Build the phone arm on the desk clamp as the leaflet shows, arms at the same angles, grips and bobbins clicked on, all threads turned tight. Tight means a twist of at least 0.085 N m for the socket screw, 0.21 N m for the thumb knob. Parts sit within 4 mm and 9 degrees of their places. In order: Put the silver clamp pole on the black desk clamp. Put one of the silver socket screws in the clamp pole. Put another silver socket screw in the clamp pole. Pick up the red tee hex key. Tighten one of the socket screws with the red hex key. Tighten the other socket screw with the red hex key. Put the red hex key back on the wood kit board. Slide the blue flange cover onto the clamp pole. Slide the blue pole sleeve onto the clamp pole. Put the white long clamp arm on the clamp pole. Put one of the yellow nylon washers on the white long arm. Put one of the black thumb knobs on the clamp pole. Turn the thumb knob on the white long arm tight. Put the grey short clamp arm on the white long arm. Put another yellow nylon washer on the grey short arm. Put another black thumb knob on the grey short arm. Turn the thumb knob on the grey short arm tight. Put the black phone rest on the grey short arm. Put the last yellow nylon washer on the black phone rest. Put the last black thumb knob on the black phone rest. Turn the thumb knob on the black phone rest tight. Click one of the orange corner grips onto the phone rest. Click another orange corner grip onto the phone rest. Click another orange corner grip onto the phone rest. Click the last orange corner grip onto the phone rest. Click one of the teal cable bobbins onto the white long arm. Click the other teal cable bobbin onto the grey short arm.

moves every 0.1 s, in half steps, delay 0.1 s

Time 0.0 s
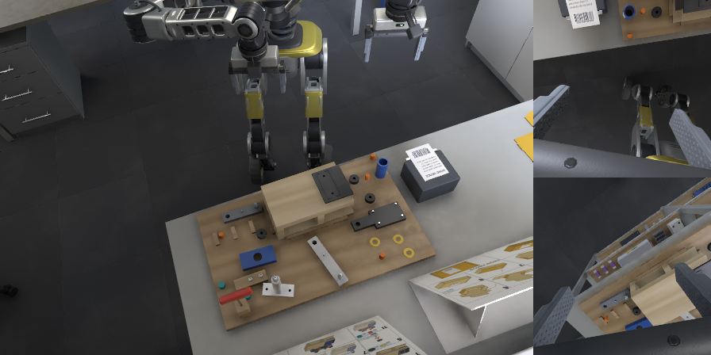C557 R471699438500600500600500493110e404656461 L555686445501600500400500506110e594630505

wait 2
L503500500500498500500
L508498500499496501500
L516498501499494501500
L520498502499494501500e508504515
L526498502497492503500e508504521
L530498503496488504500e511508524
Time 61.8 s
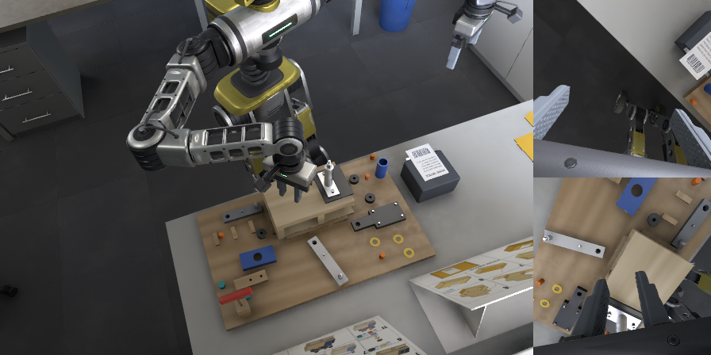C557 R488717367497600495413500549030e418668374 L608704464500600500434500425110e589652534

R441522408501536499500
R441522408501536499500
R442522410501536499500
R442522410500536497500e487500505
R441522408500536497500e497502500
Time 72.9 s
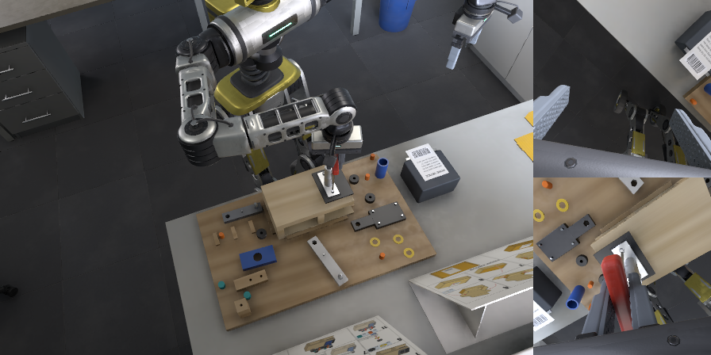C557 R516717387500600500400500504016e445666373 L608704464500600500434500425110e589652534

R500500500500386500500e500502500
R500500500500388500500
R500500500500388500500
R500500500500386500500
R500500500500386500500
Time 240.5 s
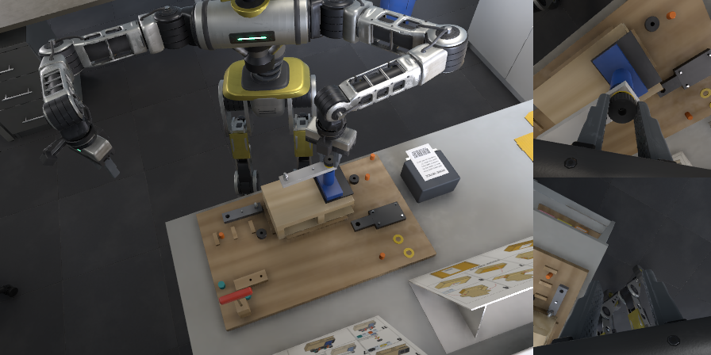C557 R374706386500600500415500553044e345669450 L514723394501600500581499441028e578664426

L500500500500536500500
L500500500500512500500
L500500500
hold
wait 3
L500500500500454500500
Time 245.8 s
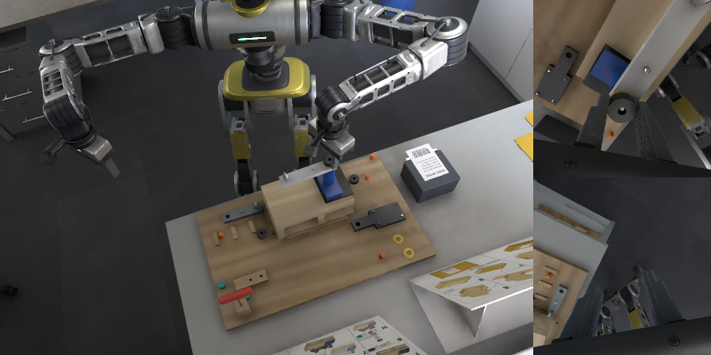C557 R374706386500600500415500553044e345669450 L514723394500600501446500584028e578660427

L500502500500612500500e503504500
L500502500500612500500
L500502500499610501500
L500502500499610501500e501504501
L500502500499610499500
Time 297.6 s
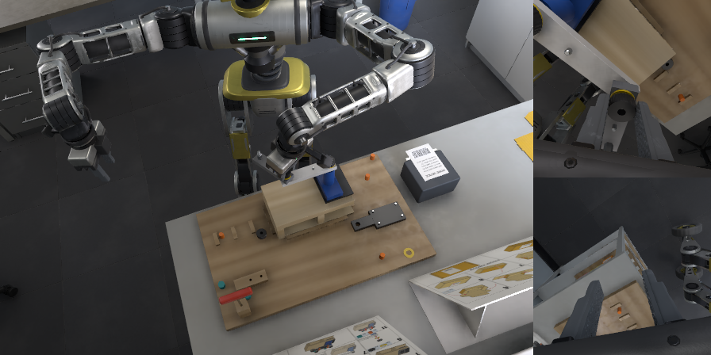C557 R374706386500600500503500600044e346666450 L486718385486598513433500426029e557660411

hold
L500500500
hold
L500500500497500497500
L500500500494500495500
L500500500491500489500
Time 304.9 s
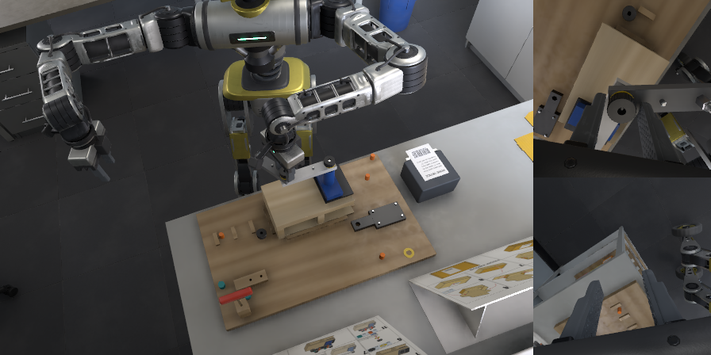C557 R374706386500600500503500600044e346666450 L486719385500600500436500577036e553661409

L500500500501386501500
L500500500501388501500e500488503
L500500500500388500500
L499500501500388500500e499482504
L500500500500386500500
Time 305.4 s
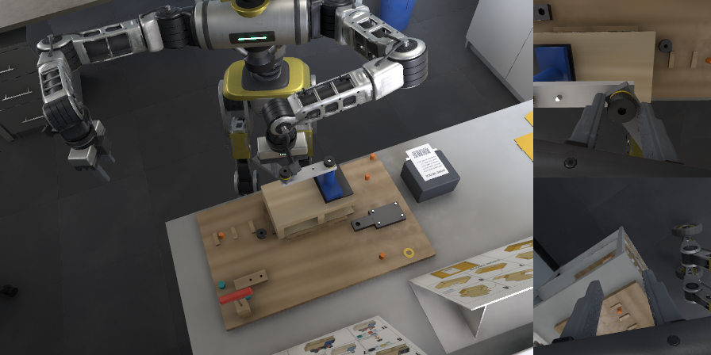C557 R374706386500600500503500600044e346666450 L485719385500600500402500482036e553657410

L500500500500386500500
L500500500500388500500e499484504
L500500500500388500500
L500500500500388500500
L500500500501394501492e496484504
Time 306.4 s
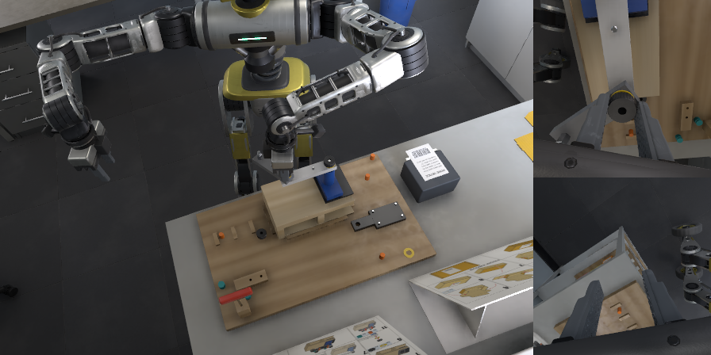C557 R374706386500600500503500600044e346666450 L485719385500600500489500401029e552652411

L500502500499612499500
L500502500499610499500
L500500500500610500500e504512498
L500500500500612500500
L500502500500612500500
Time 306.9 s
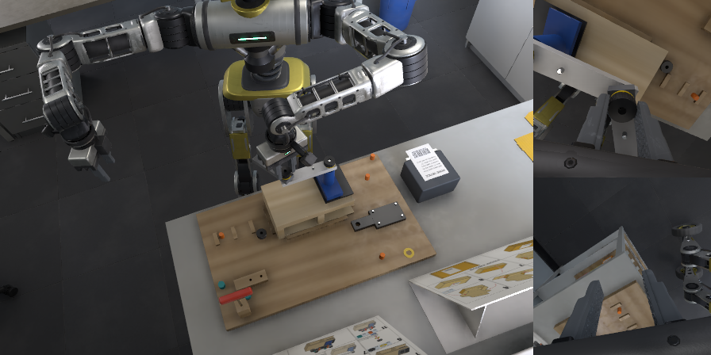C557 R374706386500600500503500600044e346666450 L486719385500600500414500449029e552656410

L500502500500610500500e504510498
L500500500500610500500
L500502500500610500500
L500502500500612500500e501510499
L500500500500612500500
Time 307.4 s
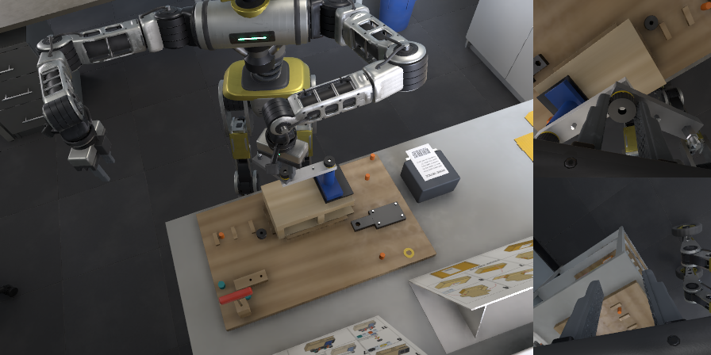C557 R374706386500600500503500600044e346666450 L486719385500600500412500548029e553659410

L500502500500610500500
L500502500500610500500e501510499
L500502500500612500500
L500502500500612500500
L500502500500610500500e501508499
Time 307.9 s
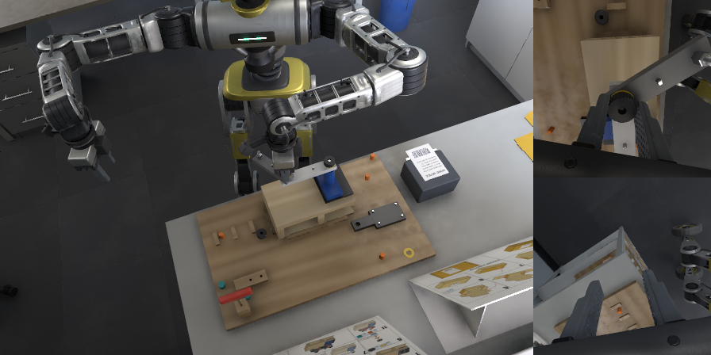C557 R374706386500600500503500600044e346666450 L486719385500600500507500600029e553662409

L499502501500610500500
L499502501499612501500
L499502501499612501500e499508499
L499502501500610500500
L499500501500610500500
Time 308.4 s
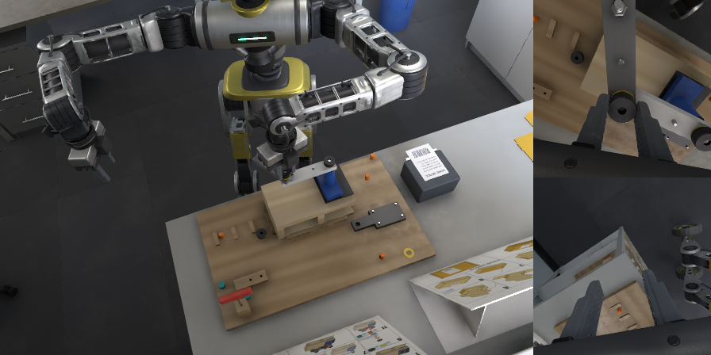C557 R374706386500600500503500600044e346666450 L486719385500600500589500545029e554665409

L499500501500612500500e503506500
L499502501500612500500
L500502500500610500500
L500500500500610500500e504504501
L500502500500604500510
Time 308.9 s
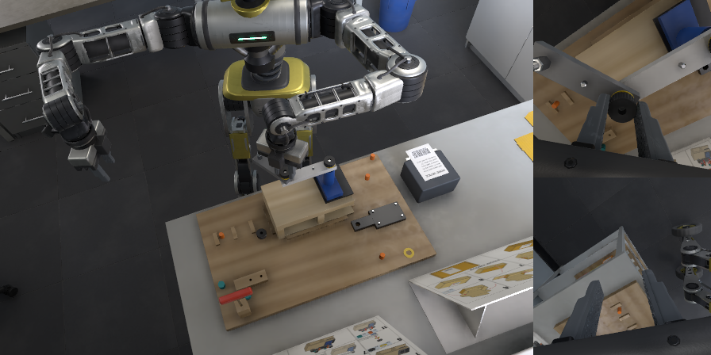C557 R374706386500600500503500600044e346666450 L486719385500600500585500447029e553667408

L500500500500572500508
L500500500499534501500
L500500500499512501500
hold
hold
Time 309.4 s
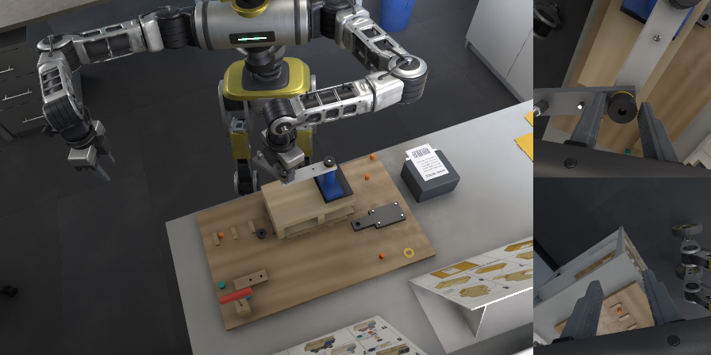C557 R374706386500600500503500600044e346666450 L486720385500600500553500415037e554668408

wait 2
L500500500500450500500
L500500500501400499500e501490501
L500500500503382500500
L500500500500382500500
L500500500500380500500e501494501
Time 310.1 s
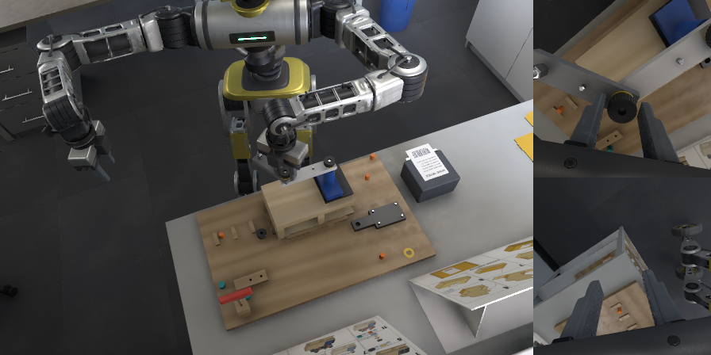C557 R374706386500600500503500600044e346666450 L486720385500600500591500458037e554666408

L500500500501380501500
L500500500501380501500e499488501
L500500500501382499500
L500498500501382499500
L500500500501380501500e499490501
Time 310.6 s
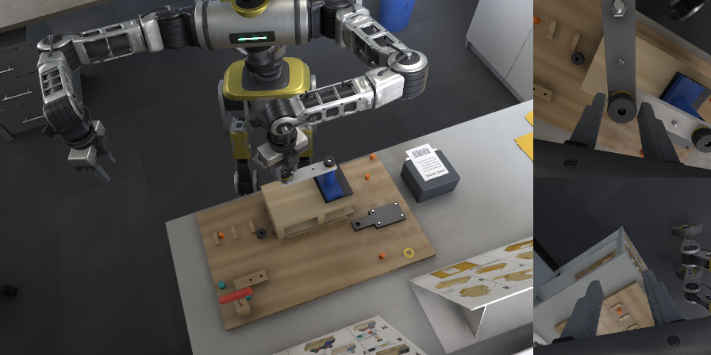C557 R374706386500600500503500600044e346666450 L486719385500600500578500563037e554664409

L500500500501380501500
L500500500500382500500
L500500500501382499500e499488501
L500500500501380501500
L500500500500380500500
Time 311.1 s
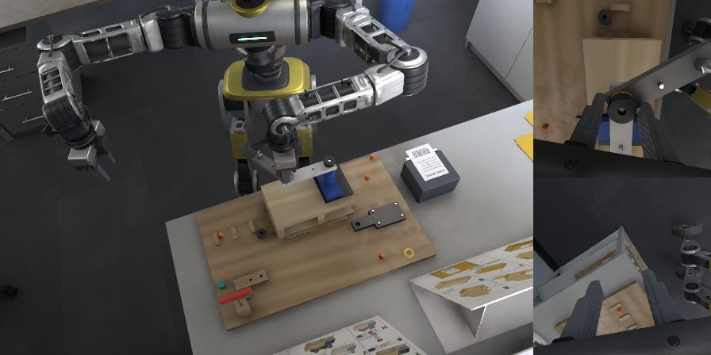C557 R374706386500600500503500600044e346666450 L486720385499600500489500599037e554662409

L500500500500380500500e496486502
L500500500501380501500
L500500500501382501500
L500500500503382500500e497484503
L500500500500380500500
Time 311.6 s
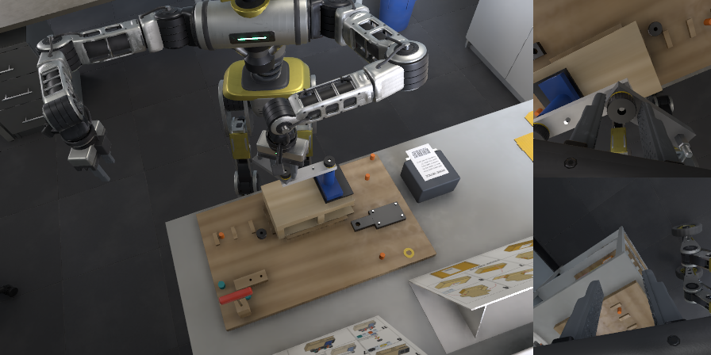C557 R374706386500600500503500600044e346666450 L486720385499600500403500524037e553659410

L500500500500380500500
L500500500500382500500e497484503
L500500500500380500500
L500500500500380500500
L500500500501382501500e496484504
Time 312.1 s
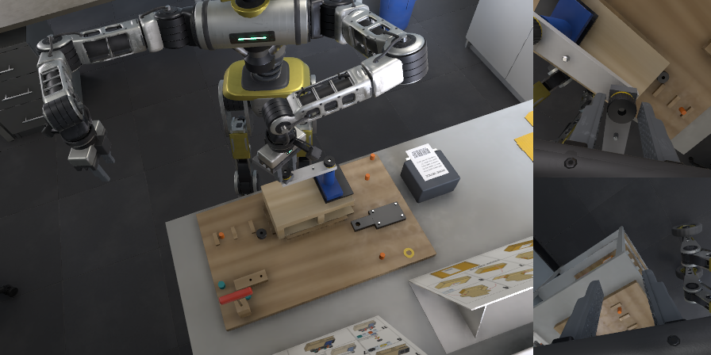C557 R374706386500600500503500600044e346666450 L486719385500600499436500423037e552655410

L500500500501388501492
L500500500500424500500
L500500500500472500492
L500500500500534500500
L500500500500584500500e503510497
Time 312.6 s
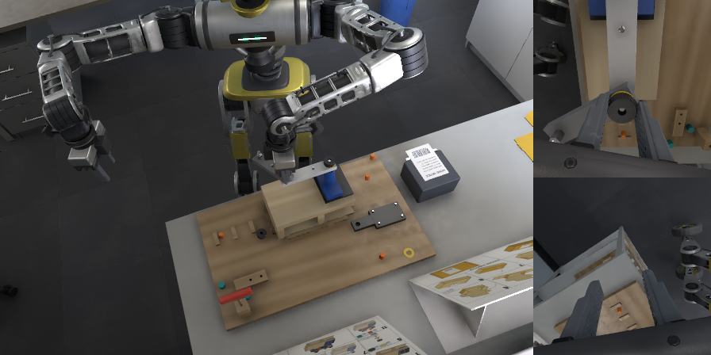C557 R374706386500600500503500600044e346666450 L486720385500600500508500400029e551652411

L500500500500608500500
L500500500500612500500
L500500500500610500500e504512498
L500500500500610500500
L500500500500610500500
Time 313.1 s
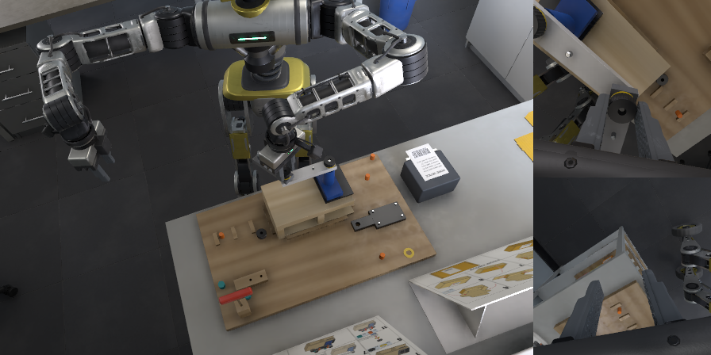C557 R374706386500600500503500600044e346666450 L486720385500600500426500433029e552655410

L500500500499612501500e504512498
L500500500499612501500
L500500500499610501500
L500500500500610500500e500510497
L500500500500612500500
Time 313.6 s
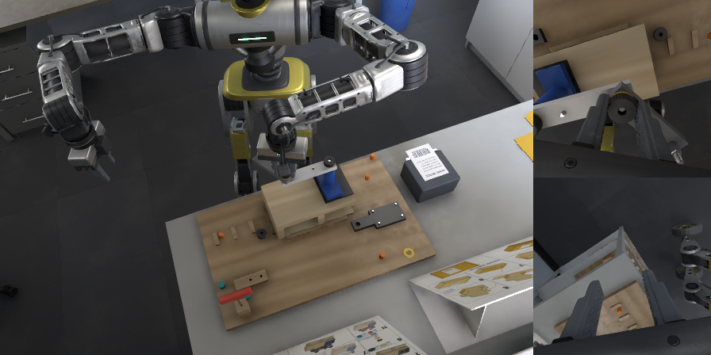C557 R374706386500600500503500600044e346666450 L486720385500600500404500529029e553659410

L500500500499612501500
L500500500499610501500e501510499
L500500500500610500500
L500500500500610500500
L500500500500612500500e499506499
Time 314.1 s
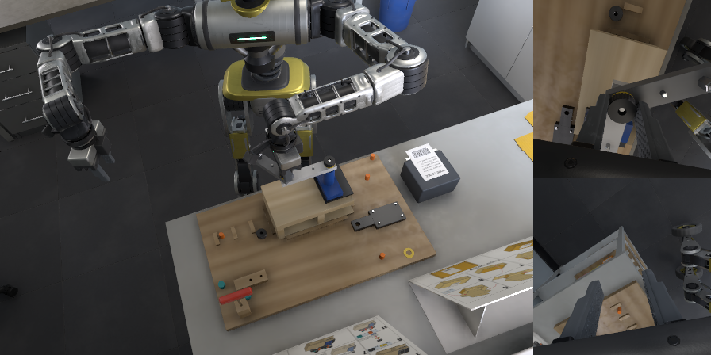C557 R374706386500600500503500600044e346666450 L486720385500600500476500597029e553662409

L500500500500612500500
L500500500499610501500
L500500500499610501500e503506500
L500500500500612500500
L500500500497612500500
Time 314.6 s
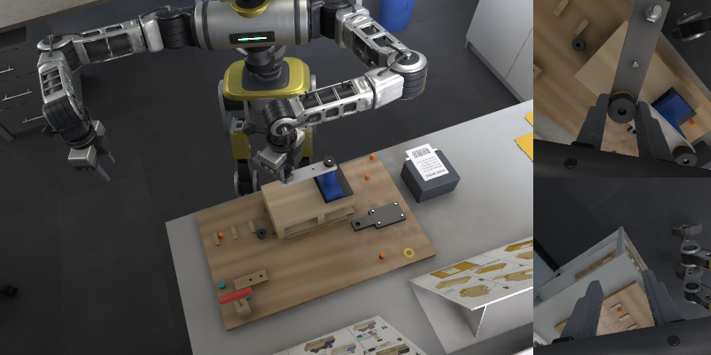C557 R374706386500600500503500600044e346666450 L486720385500600501571500570029e554664409

L500500500499610501500
L500500500500610500500e499506499
L500500500500612500500
L500500500500612500500e500500500
L500500500499610501500
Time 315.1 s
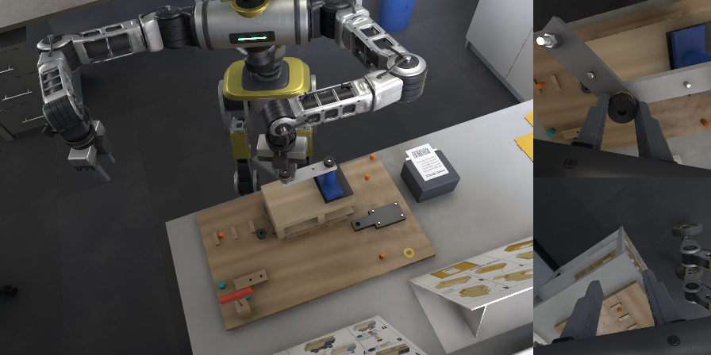C557 R374706386500600500503500600044e346666450 L486720385500600501597500474029e553667408

L500500500499604501510
L500500500500570500507
L500500500500534500500
L500500500500512500500
hold
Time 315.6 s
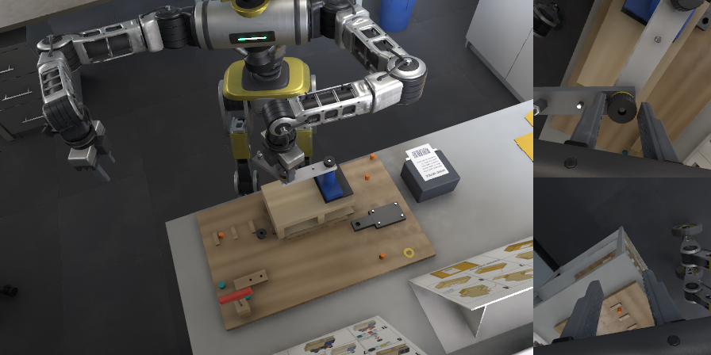C557 R374706386500600500503500600044e346666450 L486720385501600500555500417036e553668408

hold
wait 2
L500500500500454500500
L500500500500408500500e497490500
L500500500500390500500
L500500500499390499500
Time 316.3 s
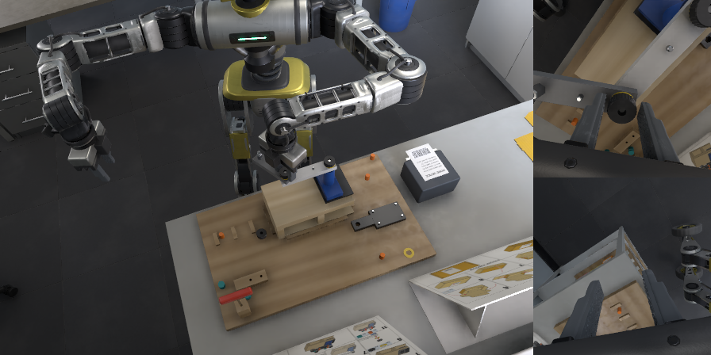C557 R374706386500600500503500600044e346666450 L486720385501600500571500429036e553667408

L500500500500390500500e497492500
L500500500500390500500
L500500500500388500500
L500500500500388500500e497492500
L500500500500390500500
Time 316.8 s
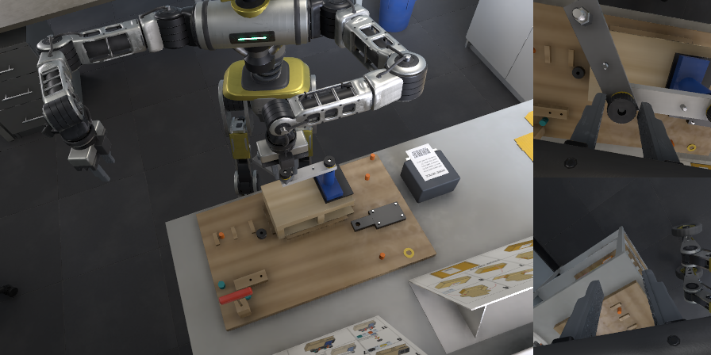C557 R374706386500600500503500600044e346666450 L486720385501600500594499534036e553666408

L500500500499390499500
L500500500500390500500e499488501
L500500500500390500500
L500500500500388500500
L500500500500388500500e499490501
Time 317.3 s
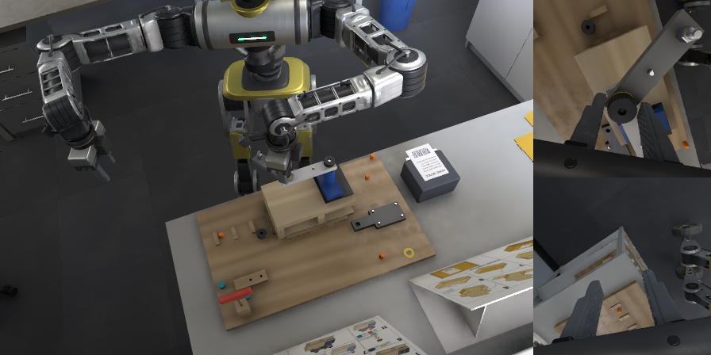C557 R374706386500600500503500600044e346666450 L486720385501600500519500598036e553663409

L500500500500390500500
L500500500500390500500
L500500500500388500500e499490501
L500500500500388500500
L500500500500390500500e502484504
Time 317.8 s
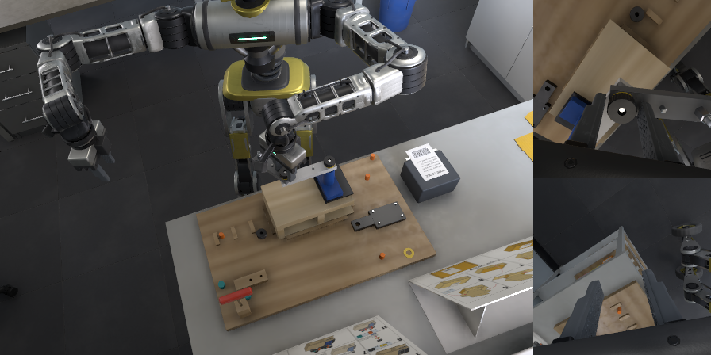C557 R374706386500600500503500600044e346666450 L486720385501600500425500566036e553661409

L500500500501390501500
L500500500500390500500
L500500500500390500500e502486504
L499500501500390500500
L500498500500388500500
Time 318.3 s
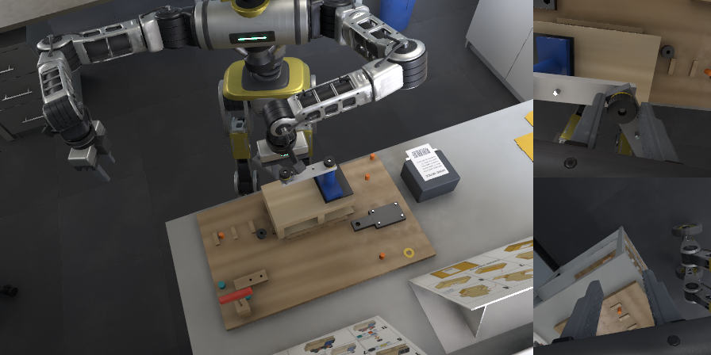C557 R374706386500600500503500600044e346666450 L486720385500600501405500470036e553657410

L500500500500388500500e499484504
L500500500500390500500
L499500501500390500500
L500500500500396500492e499484504
L500500500499430501500
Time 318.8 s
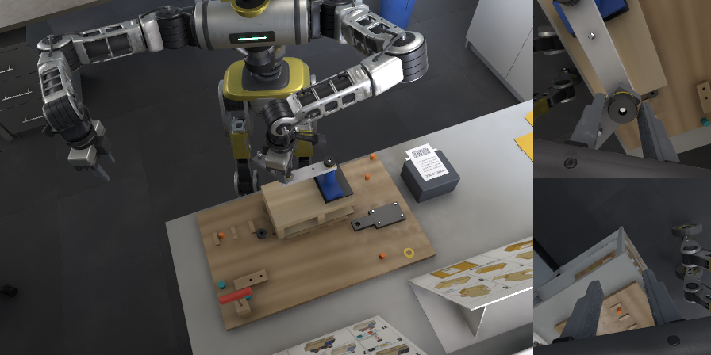C557 R374706386500600500503500600044e346666450 L485720385500600500477500403036e552654411

hold
L500500500500534500492
L500500500500584500500
L500500500500608500500e503514497
L500500500500612500500
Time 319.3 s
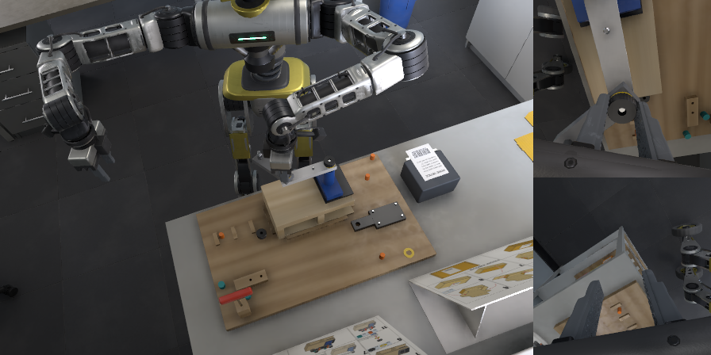C557 R374706386500600500503500600044e346666450 L486720385499600500479500402029e552654411

L500500500500610500500
L500500500500610500500e503512497
L500500500500612500500
L500500500500612500500
L500500500500610500500e501510499
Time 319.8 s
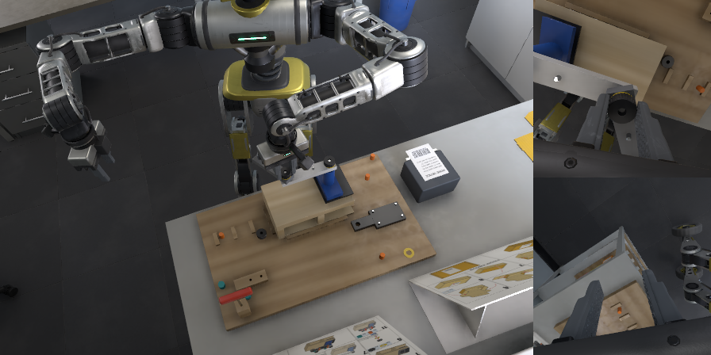C557 R374706386500600500503500600044e346666450 L486720385500600501405500469029e553657410

L500500500500610500500
L500500500499610501500
L500500500499610501500e501508499
L500500500500612500500
L500500500500612500500
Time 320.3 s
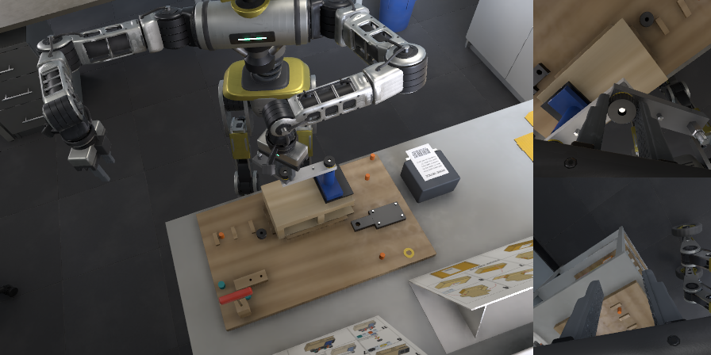C557 R374706386500600500503500600044e346666450 L486720385500600501424500565029e553661409

L500500500499610501500
L500500500499610501500e503506500
L500500500500612500500
L500500500499612499500
L500500500499610499500e503506500
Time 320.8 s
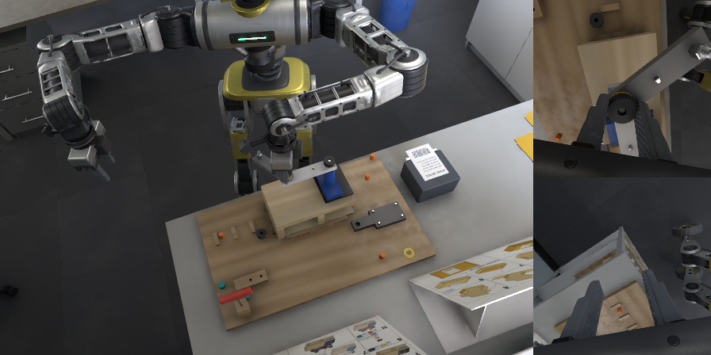C557 R374706386500600500503500600044e346666450 L486720385500600500517499598029e553663409

L500500500500610500500
L500500500499612501500
L500500500499612501500e504504501
L500500500499610501500
L500500500499610501500
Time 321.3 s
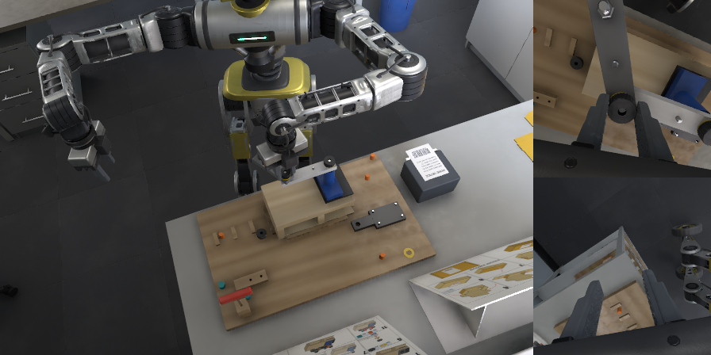C557 R374706386500600500503500600044e346666450 L486720385500600500594500535029e553665409

L500500500499612501500
L500500500499612501500e504504501
L500500500500610500500
L500500500500604500510
L500500500500572500507
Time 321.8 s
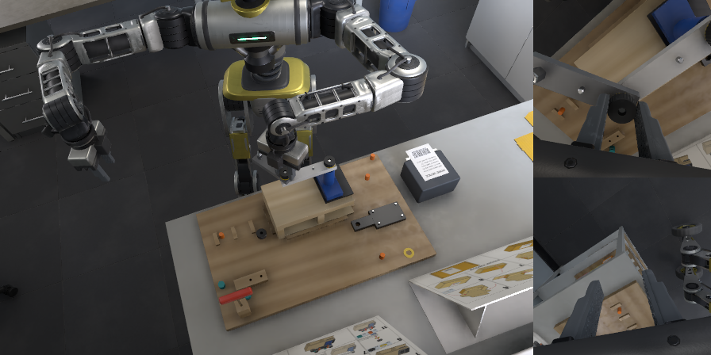C557 R374706386500600500503500600044e346666450 L486720385500600500578500438029e554667408

L500500500500534500500
hold
L499500501500502500500
hold
L500500500
